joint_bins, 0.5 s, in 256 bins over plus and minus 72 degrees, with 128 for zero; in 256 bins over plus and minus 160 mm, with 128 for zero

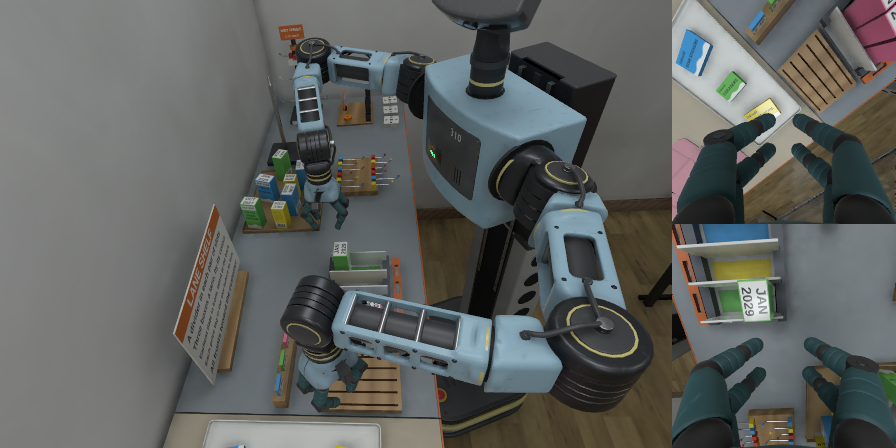R joints 100 48 -107 127 -90 77 -78, 368 -131 959, 1 2 -100, 91 -41 0, 41, tips 19 -29 131, 19 29 131, -19 29 131, -19 -28 131. L joints 100 63 -98 101 -85 90 -119, 479 308 1017, 0 0 -100, -92 -40 0, 17, tips 19 16 131, 19 -16 131, -19 -17 131, -19 16 131. Torso joints 724. Base. Camera 490 596 1656, -14 -70 -70, -95 30 -12

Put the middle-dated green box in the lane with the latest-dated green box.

131 167 122 124 124 132 95 95 128 128 128 128 128 128 128 128 128 128 128 128 128 128 128 128 128 128 128 39 128 128 128 128 128 128 128 128 128 128 128 128 129 128 128 128
